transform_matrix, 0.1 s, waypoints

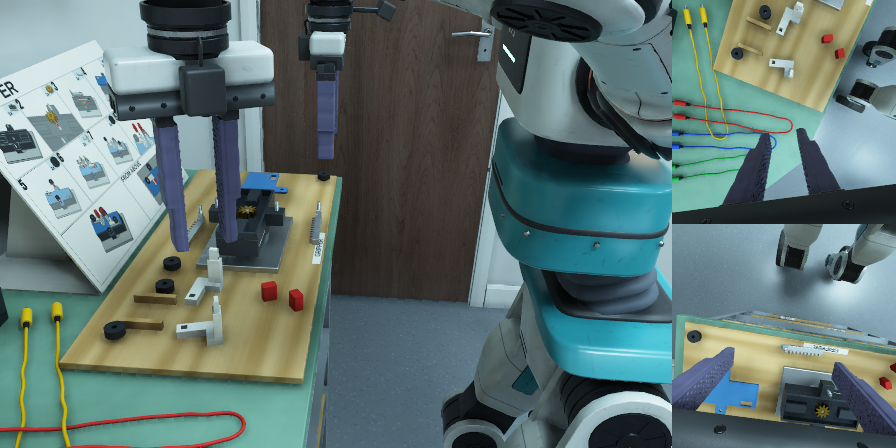R 388 -132 159, -2 4 -100, -7 100 4, 128. L 451 301 208, 0 0 -100, -84 -54 0, 34. Base. Camera 278 780 469, 9 -89 -45, -99 -11 3
right matrix: -0.997 -0.074 -0.015 0.388 -0.075 0.997 0.035 -0.132 0.012 0.036 -0.999 0.159; gripper: 0.128
left matrix: 0.545 -0.839 0.001 0.451 -0.839 -0.545 0.003 0.301 -0.002 -0.002 -1.000 0.208; gripper: 0.034
base: 0.000 0.000 0.000

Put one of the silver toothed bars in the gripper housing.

right matrix: -0.997 -0.083 -0.006 0.391 -0.083 0.997 0.006 -0.134 0.005 0.007 -1.000 0.160
left matrix: 0.539 -0.842 0.001 0.451 -0.842 -0.539 0.004 0.301 -0.003 -0.003 -1.000 0.210
